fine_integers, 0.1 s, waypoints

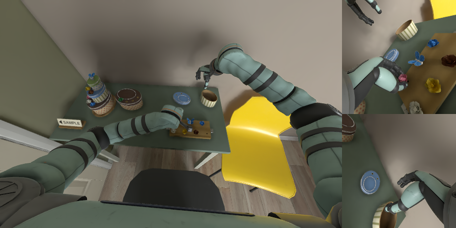R 582 -115 172, 1 0 -100, 90 43 0, 60, tips 13 3 105, 18 75 105, 3 76 105. L 429 -10 48, 0 -1 -100, -98 22 0, 16, tips 13 -25 104, 20 -54 105, 5 -53 105. Base. Head 4 51. Camera 127 5 569, 54 4 -84, 7 -100 -1
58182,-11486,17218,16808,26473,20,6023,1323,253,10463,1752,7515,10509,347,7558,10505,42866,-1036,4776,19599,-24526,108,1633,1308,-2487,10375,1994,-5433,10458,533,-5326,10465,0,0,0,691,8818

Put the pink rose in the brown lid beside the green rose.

58174,-11453,17224,16795,26444,-1,6062,1385,254,10463,1749,7532,10508,350,7535,10507,43204,-177,5824,19504,-24592,-61,152,1407,-3788,9975,1895,-4833,10260,527,-4725,10265,-2,-2,-5,714,8704
